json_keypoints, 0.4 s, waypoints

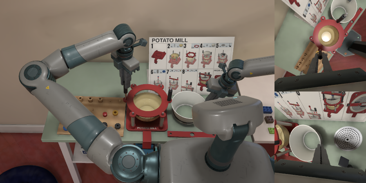R 528 -100 71, 0 32 -95, 1 -95 -32, 2. L 513 279 227, 0 0 -100, -75 -66 0, 16. Base. Camera -299 214 1131, 65 1 -76, 3 -100 1
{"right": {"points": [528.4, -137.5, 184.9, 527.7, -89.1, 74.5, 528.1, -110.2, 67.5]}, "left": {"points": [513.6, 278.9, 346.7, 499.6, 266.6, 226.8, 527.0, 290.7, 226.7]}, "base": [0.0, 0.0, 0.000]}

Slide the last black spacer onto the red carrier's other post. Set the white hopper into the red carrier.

{"right": {"points": [528.4, -137.7, 185.1, 527.7, -90.1, 74.5, 528.0, -109.1, 68.1]}, "left": {"points": [514.2, 278.6, 301.3, 503.5, 269.2, 181.4, 524.2, 287.4, 181.3]}, "base": [0.2, 0.0, 0.000]}
